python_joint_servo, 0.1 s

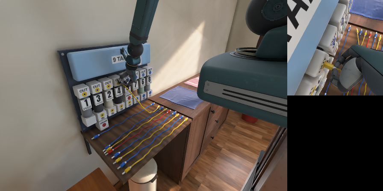R joints -5 50 107 2 114, 618 76 256, 47 59 -66, -1 -74 -68, 0, tips 17 40 105, 19 56 107, 7 45 63. Torso joints 920. Camera 13 476 550, 64 -62 -45, -70 -71 -2
arm.servo_j([-0.090, 0.865, 1.875, 0.031, 1.985])
arm.gripper.move(0.000)
arm.move_thumb(0.017, 0.040, 0.105)
arm.move_index(0.019, 0.056, 0.107)
arm.move_middle(0.007, 0.045, 0.063)
torso.move(0.920)

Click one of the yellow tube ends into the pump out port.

arm.servo_j([-0.093, 0.859, 1.888, 0.011, 1.984])
arm.move_thumb(0.021, 0.058, 0.099)
arm.move_index(0.022, 0.037, 0.101)
arm.move_middle(0.007, 0.045, 0.065)
